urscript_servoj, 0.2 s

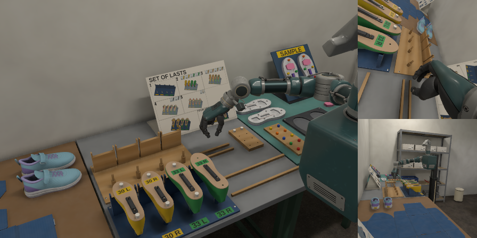R joints 74 35 -81 90 81 -53 -6, 588 -4 122, 0 0 -100, 52 85 -1, 19, tips 15 29 125, 24 63 126, 6 64 126, -10 40 66, -21 39 60. Torso joints 714. Base. Camera -244 702 880, 71 -46 -53, -56 -83 -3
servoj([1.2924, 0.6127, -1.4182, 1.5678, 1.4066, -0.9237, -0.1083])
rq_move(203)
set_thumb([0.015, 0.029, 0.125])
set_index([0.024, 0.063, 0.126])
set_middle([0.006, 0.064, 0.126])
set_ring([-0.010, 0.040, 0.066])
set_little([-0.021, 0.039, 0.060])
set_torso([0.714])
set_base([0.000, 0.000, 0.0000])

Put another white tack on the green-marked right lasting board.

servoj([1.2638, 0.6905, -1.4036, 1.5272, 1.4601, -0.9008, -0.2150])
set_thumb([0.015, 0.029, 0.124])
set_little([-0.021, 0.039, 0.059])
set_torso([0.713])
set_base([0.000, 0.000, 0.0002])
